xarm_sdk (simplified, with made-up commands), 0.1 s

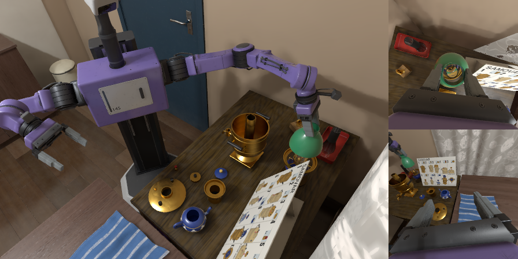R 452 -192 434, 59 64 -49, 75 -65 6, 94. L 546 614 320, 30 23 -93, 61 -79 0, 52. Base. Camera 1038 56 1024, -67 16 -73, 31 95 -7
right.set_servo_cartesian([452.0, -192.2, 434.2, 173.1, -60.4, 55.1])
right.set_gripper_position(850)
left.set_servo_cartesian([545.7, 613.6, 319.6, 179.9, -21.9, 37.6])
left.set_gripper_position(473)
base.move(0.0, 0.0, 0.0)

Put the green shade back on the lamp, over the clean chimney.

right.set_servo_cartesian([451.5, -192.5, 434.5, 173.1, -60.5, 55.2])
left.set_servo_cartesian([545.0, 613.4, 270.5, 179.8, -21.9, 37.6])
left.set_gripper_position(418)
